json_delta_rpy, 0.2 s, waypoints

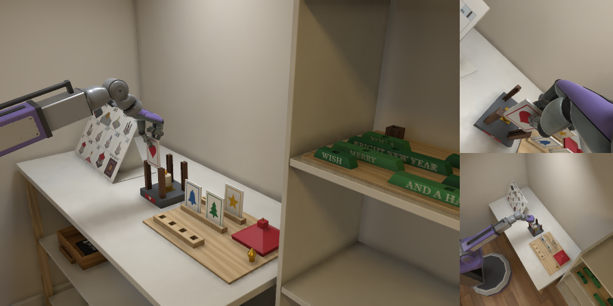R 726 151 1016, 5 -10 -99, 97 24 3, 0, tips 14 39 122, 23 52 120, 7 53 123, -8 29 63, -17 31 56. Base. Camera 371 -1199 1494, 41 84 -35, 90 -43 1

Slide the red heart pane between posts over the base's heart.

{"arm": {"position": {"x": 0.3, "y": 0.2, "z": -15.0}, "grip": 0.01, "thumb": {"thumb_x": 3.0, "thumb_y": 18.0, "thumb_z": -8.0}, "index": {"index_x": -1.1, "index_y": -6.0, "index_z": -2.0}, "middle": {"middle_x": -0.9, "middle_y": -9.5, "middle_z": -5.2}, "ring": {"ring_x": -0.2, "ring_y": 0.3, "ring_z": -1.0}, "little": {"little_x": 0.4, "little_y": 0.0, "little_z": 0.6}}, "base": {"forward": 0.0, "left": 0.2, "turn_left": 0.0}}
